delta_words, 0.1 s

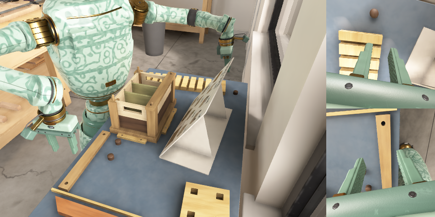R -300 532 504, 0 100 0, -99 0 16, 52. L 319 528 1038, 19 98 -6, -32 0 -95, 27. Base. Camera 682, 0 60 80, 100 0 0

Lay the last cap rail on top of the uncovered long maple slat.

R left 12 down 26 near 9 cw 8 L right 0
